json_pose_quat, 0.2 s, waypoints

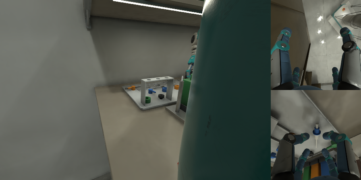R 144 -762 63, -5 28 -96, -81 55 20, 44, tips 0 -28 123, 29 0 123, 0 29 123, -30 0 123. L 358 398 277, 0 0 -100, 0 -100 0, 126, tips 0 73 123, 73 0 123, 0 -73 123, -73 0 123. Base. Head -60 20. Camera 123 -80 219, 47 -81 -35, -86 -51 0
{"right": {"position": [0.144, -0.762, 0.063], "rotation": [0.044, -0.455, 0.879, 0.139], "gripper": 0.044, "thumb": [0.000, -0.028, 0.123], "index": [0.029, 0.000, 0.123], "middle": [0.000, 0.029, 0.123], "ring": [-0.030, 0.000, 0.123]}, "left": {"position": [0.358, 0.398, 0.277], "rotation": [0.000, 1.000, 0.000, -0.001], "gripper": 0.126, "thumb": [0.000, 0.073, 0.123], "index": [0.073, 0.000, 0.123], "middle": [0.000, -0.073, 0.123], "ring": [-0.073, 0.000, 0.123]}, "base": [0.000, 0.000, 0.000], "head": [-1.039, 0.357]}

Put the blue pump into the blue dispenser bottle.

{"right": {"position": [0.142, -0.763, 0.042], "rotation": [0.045, -0.450, 0.881, 0.134], "gripper": 0.036, "thumb": [0.000, -0.023, 0.123], "index": [0.024, 0.000, 0.123], "middle": [0.000, 0.024, 0.123], "ring": [-0.026, 0.000, 0.123]}, "base": [0.000, 0.000, 0.001]}
